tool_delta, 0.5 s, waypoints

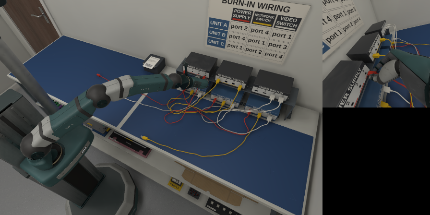R 158 799 814, 29 51 81, 86 23 -45, 2, tips 16 34 124, 16 57 126, 7 45 63. Base. Camera 1819, -8 78 62, 100 10 0

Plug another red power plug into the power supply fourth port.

R503500505500500500498t501509498i501491497m500500500
